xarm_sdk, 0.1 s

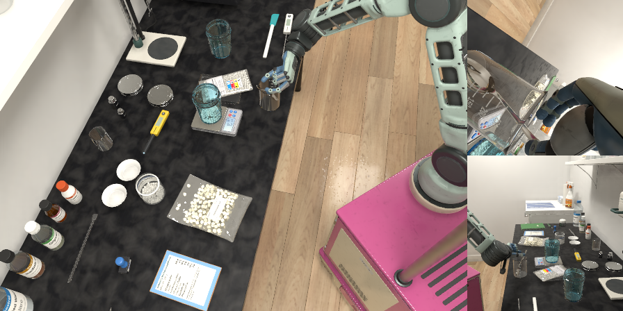R 754 270 871, 24 91 -33, -97 21 -14, 25, tips 13 21 105, 18 59 106, 5 58 105, -9 34 54, -18 33 49. Camera 83 685 1815, 47 -18 -87, -50 -86 -9
arm.set_servo_cartesian([754.4, 269.8, 870.5, -157.6, 68.8, -81.1])
arm.set_gripper_position(267)
arm.move_thumb(12.5, 20.6, 104.7)
arm.move_index(18.4, 59.3, 105.6)
arm.move_middle(5.3, 57.8, 105.2)
arm.move_ring(-8.6, 34.5, 53.8)
arm.move_little(-17.6, 32.7, 49.3)

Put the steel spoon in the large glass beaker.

arm.set_servo_cartesian([754.2, 268.8, 871.4, -157.6, 68.8, -81.1])
arm.set_gripper_position(265)
arm.move_thumb(12.6, 20.4, 103.9)
arm.move_index(18.2, 59.9, 105.8)
arm.move_middle(5.3, 57.9, 105.2)
arm.move_ring(-8.6, 34.3, 55.2)
arm.move_little(-17.3, 32.7, 49.6)
